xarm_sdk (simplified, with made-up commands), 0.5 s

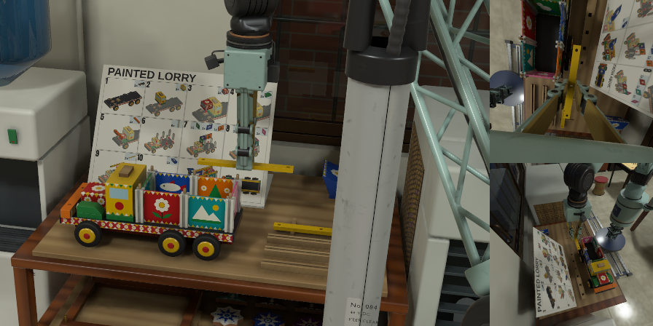R 759 421 175, 0 -1 -100, 100 0 0, 17. Camera -606 243 756, 91 12 -40, 15 -99 4
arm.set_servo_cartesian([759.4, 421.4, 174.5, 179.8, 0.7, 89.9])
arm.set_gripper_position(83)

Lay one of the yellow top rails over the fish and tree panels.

arm.set_servo_cartesian([721.1, 507.1, 203.9, 179.9, 0.1, 90.0])
arm.set_gripper_position(44)
